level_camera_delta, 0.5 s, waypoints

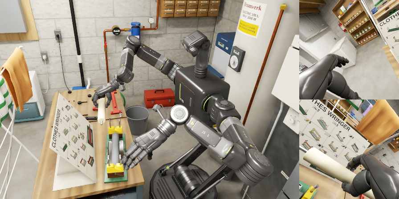R -243 676 988, -17 99 -2, -97 -17 -17, 34, tips 15 22 124, 23 70 125, 7 71 125, -10 43 56, -22 41 51. L -25 609 546, -29 94 -19, 78 34 52, 96, tips 15 12 123, 21 -106 124, 4 -106 125, -13 -107 122, -28 -104 102. Base. Camera 881, 2 54 84, 100 -3 0

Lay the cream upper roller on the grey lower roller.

R591511325503505481485t504529491i498486496m500488496r500500500l500501500 L501500499500500500500 B500500500
